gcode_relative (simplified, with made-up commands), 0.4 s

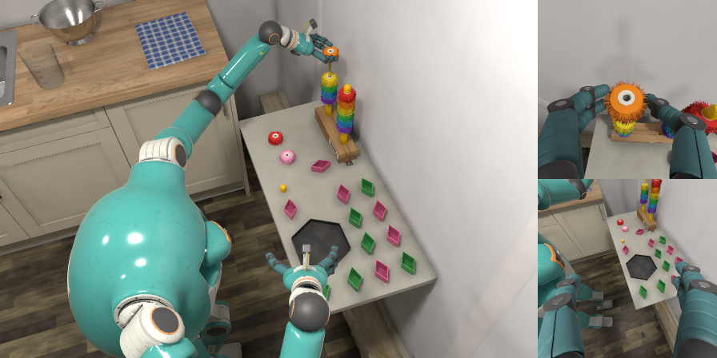R 367 -80 360, 3 81 -58, 100 -5 -2, 126, tips 0 -75 146, 12 74 147, -12 74 147. L 542 674 333, 81 19 -55, 22 -98 -1, 47, tips 0 31 145, 12 -32 146, -12 -34 146. Base. Camera 319 -630 1349, -1 62 -78, 100 -7 -7

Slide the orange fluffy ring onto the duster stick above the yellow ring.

T2 G91 G1 X0.2 Y2.1 Z-16.4 A-1.3 B0.8 C0.0 S32.2
